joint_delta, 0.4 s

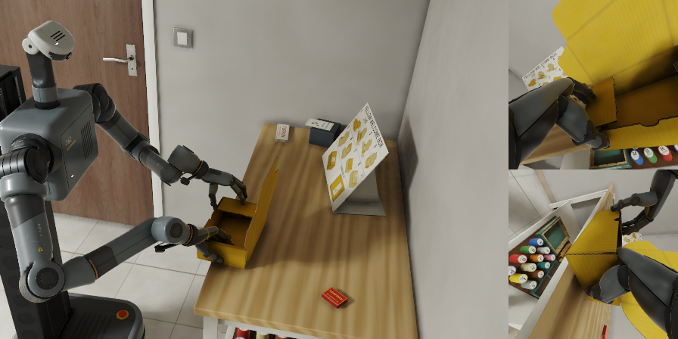R joints 20 45 -48 115 20 -40 -24, 573 -85 807, 66 -12 -74, 22 98 4, 8, tips 17 37 123, 25 62 123, 6 62 124, -14 63 121. L joints 14 34 -40 120 -10 -75 65, 560 128 860, 30 -4 -95, -94 -17 -29, 80, tips 17 1 124, 28 -95 125, 6 -96 125, -17 -95 121. Torso joints 602. Base. Camera 753 -1262 1870, -7 85 -53, 99 12 6

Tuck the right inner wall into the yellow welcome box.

R490491497493475510498492t502509497i500500500m500500500r500499500 L516526536543584464457486t500499500i499514500m500512500r501514500
